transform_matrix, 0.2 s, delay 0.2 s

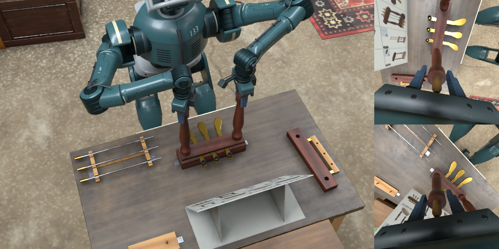R 386 -68 322, 0 0 -100, -81 59 0, 48. L 384 153 321, 0 0 -100, -100 6 0, 48. Base. Camera 1405 -355 1750, -56 16 -82, 31 95 -2
right matrix: -0.591 -0.807 0.001 0.386 -0.807 0.591 0.003 -0.068 -0.003 0.001 -1.000 0.322; gripper: 0.048
left matrix: -0.061 -0.998 -0.003 0.384 -0.998 0.061 0.002 0.153 -0.001 0.003 -1.000 0.321; gripper: 0.048
base: 0.000 0.000 0.000

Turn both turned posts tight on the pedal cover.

right matrix: -0.404 -0.915 0.001 0.386 -0.915 0.404 0.002 -0.068 -0.002 -0.001 -1.000 0.322; gripper: 0.000
left matrix: 0.156 -0.988 -0.003 0.384 -0.988 -0.156 0.001 0.152 -0.002 0.002 -1.000 0.322; gripper: 0.000
